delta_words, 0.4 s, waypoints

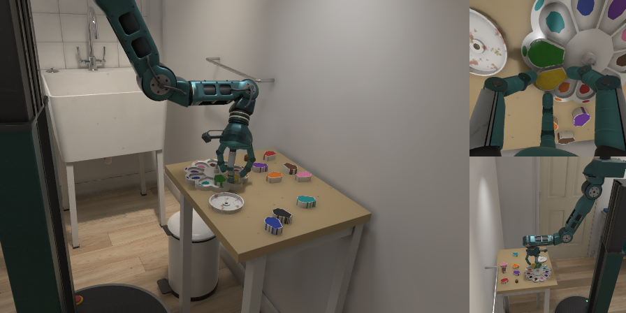R 31 501 1005, -1 100 2, 22 -2 98, 48, tips 0 -28 153, 36 21 153, -24 14 154. Base. Camera 1344, 3 41 91, 100 -7 0

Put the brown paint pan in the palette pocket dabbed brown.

R right 54 up 82 away 31 tipaway 2 ccw 16 tipright 20 open 26t500485499i507503499m487507498
